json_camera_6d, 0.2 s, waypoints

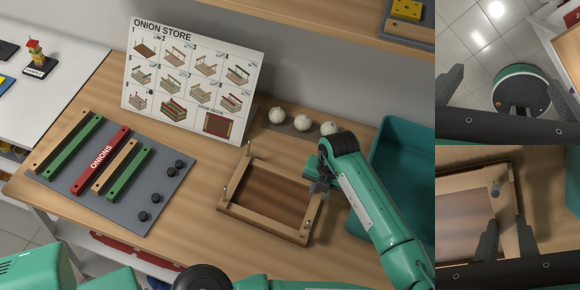R 271 128 1117, -2 58 81, 91 35 -23, 23. L -720 60 980, -2 58 81, 91 -32 25, 110. Base. Camera 1060, 2 -58 -81
{"right": {"position": [0.271, 0.128, 1.117], "rotation": [0.421, -0.730, 0.538, 0.907, 0.355, -0.228], "gripper": 0.023}, "left": {"position": [-0.720, 0.060, 0.980], "rotation": [-0.404, -0.749, 0.526, 0.914, -0.316, 0.253], "gripper": 0.110}, "base": [0.000, 0.000, 0.000]}

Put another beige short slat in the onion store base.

{"right": {"position": [0.270, 0.145, 1.139], "rotation": [0.420, -0.729, 0.540, 0.907, 0.354, -0.227], "gripper": 0.000}, "left": {"position": [-0.720, 0.060, 0.980], "rotation": [-0.404, -0.749, 0.525, 0.915, -0.316, 0.252], "gripper": 0.110}, "base": [0.000, 0.000, 0.000]}
